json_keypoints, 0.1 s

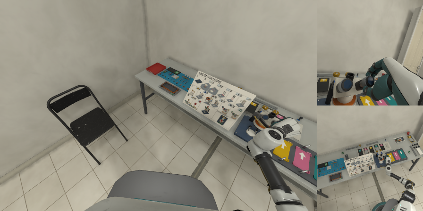R 455 -591 261, 55 -46 -70, 14 -77 62, 25, tips 15 26 125, 24 65 125, 6 66 125, -10 43 56, -22 41 51. Base. Camera 68 2 783, 65 7 -76, 10 -99 0
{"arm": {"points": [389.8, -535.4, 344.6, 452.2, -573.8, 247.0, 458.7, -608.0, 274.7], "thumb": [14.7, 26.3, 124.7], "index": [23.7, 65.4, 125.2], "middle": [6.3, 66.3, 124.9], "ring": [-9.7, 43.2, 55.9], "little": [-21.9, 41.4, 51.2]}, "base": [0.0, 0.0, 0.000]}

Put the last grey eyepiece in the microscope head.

{"arm": {"points": [393.0, -538.3, 339.9, 456.5, -582.3, 247.0, 460.8, -605.2, 265.5], "thumb": [16.5, 43.1, 120.4], "index": [22.5, 57.6, 122.9], "middle": [6.1, 59.5, 122.5], "ring": [-10.2, 43.3, 56.3], "little": [-21.3, 41.3, 51.8]}, "base": [0.1, -0.1, 0.000]}
